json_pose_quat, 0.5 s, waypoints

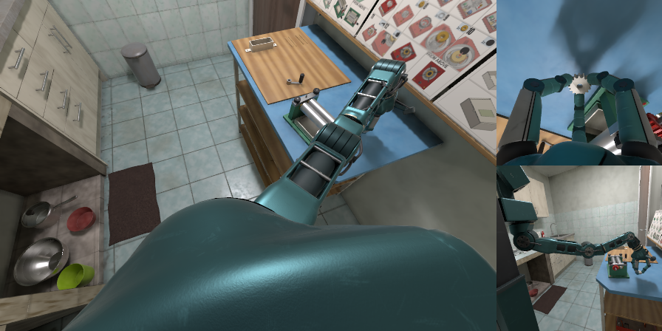R 385 -577 54, 0 0 -100, -12 99 0, 28, tips 0 -21 152, 20 11 152, -20 12 152. Base. Camera 89 -22 589, 45 -16 -88, -34 -94 0
{"arm": {"position": [0.385, -0.577, 0.054], "rotation": [0.001, -0.059, 0.998, 0.000], "gripper": 0.028, "thumb": [0.000, -0.021, 0.152], "index": [0.020, 0.011, 0.152], "middle": [-0.020, 0.012, 0.152]}, "base": [0.000, 0.000, 0.000]}

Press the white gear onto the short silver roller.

{"arm": {"position": [0.386, -0.577, 0.053], "rotation": [0.000, -0.059, 0.998, 0.000], "gripper": 0.014, "thumb": [0.000, -0.005, 0.145], "index": [0.001, 0.000, 0.142], "middle": [0.000, 0.000, 0.142]}, "base": [-0.070, 0.000, -0.003]}
